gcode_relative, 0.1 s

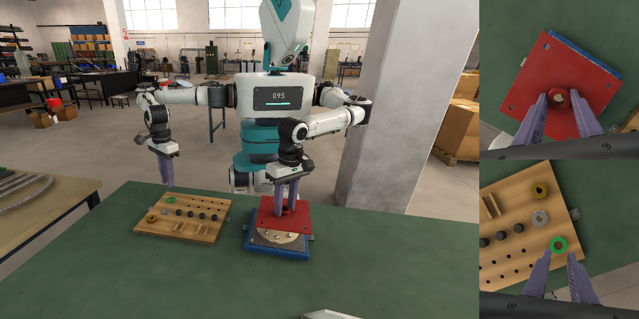R 290 -446 87, 0 0 -100, -75 -66 0, 28. L 503 -55 91, -1 1 -100, 37 -93 -1, 40. Base. Camera 1061 -262 539, -90 10 -43, 11 99 1

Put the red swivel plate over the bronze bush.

T2 G91 G1 X-0.3 Y-3.1 Z-0.1 A0.0 B-0.2 C0.0 S0.4
